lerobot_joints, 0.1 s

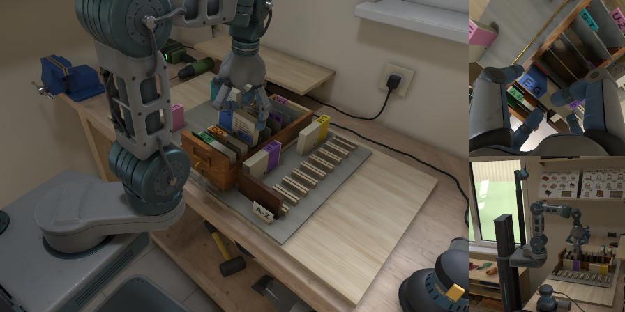R joints 49 -42 -6 111 -14 74 106, 465 -127 171, 1 7 -100, -16 -99 -7, 119, tips 0 -68 159, 21 0 124, 0 70 159, -21 0 124. Torso joints 576. Base. Camera -105 -494 604, 63 42 -65, 57 -82 2
{"j1.pos": 49.2, "j2.pos": -41.9, "j3.pos": -5.7, "j4.pos": 111.0, "j5.pos": -14.4, "j6.pos": 74.0, "j7.pos": 105.6, "grip.pos": 74, "thumb_x.pos": 0.0, "thumb_y.pos": -68.3, "thumb_z.pos": 158.5, "index_x.pos": 20.8, "index_y.pos": 0.0, "index_z.pos": 124.2, "middle_x.pos": 0.0, "middle_y.pos": 70.0, "middle_z.pos": 159.0, "ring_x.pos": -20.8, "ring_y.pos": 0.0, "ring_z.pos": 124.0, "t1.pos": 575.8, "forward.pos": 0.0, "left.pos": 0.0, "turn_left.pos": 0.0}

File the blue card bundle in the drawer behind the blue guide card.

{"j1.pos": 49.0, "j2.pos": -41.9, "j3.pos": -5.5, "j4.pos": 111.0, "j5.pos": -14.1, "j6.pos": 73.8, "j7.pos": 105.4, "grip.pos": 65, "thumb_x.pos": 0.0, "thumb_y.pos": -54.3, "thumb_z.pos": 158.9, "index_x.pos": 20.8, "index_y.pos": 0.0, "index_z.pos": 124.8, "middle_x.pos": 0.0, "middle_y.pos": 50.0, "middle_z.pos": 158.9, "ring_x.pos": -20.8, "ring_y.pos": 0.0, "ring_z.pos": 124.8, "t1.pos": 575.9, "forward.pos": 0.0, "left.pos": 0.0, "turn_left.pos": 0.0}
